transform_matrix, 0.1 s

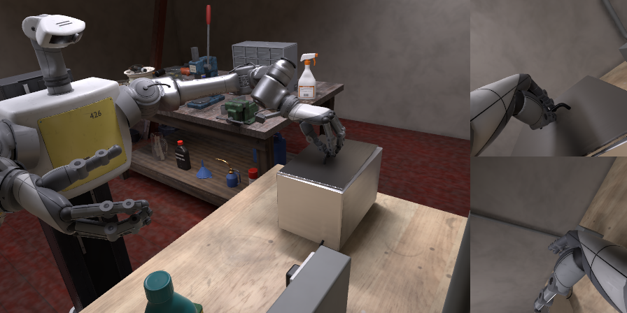R 623 -187 1229, 39 91 10, 85 -32 -42, 104, tips 9 -10 133, 25 112 135, 7 113 135, -11 113 131. L 692 357 1057, 47 7 -88, -88 -3 -48, 0, tips 17 -41 134, 25 -56 136, 7 -58 134, -11 -59 131. Camera 1032 -410 1467, -59 67 -45, 77 63 -8
right matrix: 0.353 0.848 0.394 0.623 -0.252 -0.320 0.913 -0.187 0.901 -0.422 0.101 1.229; gripper: 0.104; thumb: 0.009 -0.010 0.133; index: 0.025 0.112 0.135; middle: 0.007 0.113 0.135; ring: -0.011 0.113 0.131
left matrix: 0.056 -0.879 0.474 0.692 -0.997 -0.026 0.068 0.357 -0.048 -0.477 -0.878 1.057; gripper: 0.000; thumb: 0.017 -0.041 0.134; index: 0.025 -0.056 0.136; middle: 0.007 -0.058 0.134; ring: -0.011 -0.059 0.131

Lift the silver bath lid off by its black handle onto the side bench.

right matrix: 0.352 0.849 0.394 0.623 -0.252 -0.320 0.913 -0.187 0.901 -0.421 0.102 1.229
left matrix: 0.056 -0.879 0.474 0.692 -0.997 -0.026 0.069 0.356 -0.048 -0.477 -0.878 1.063; thumb: 0.018 -0.057 0.128; index: 0.023 -0.045 0.132; middle: 0.006 -0.055 0.133; ring: -0.011 -0.055 0.130
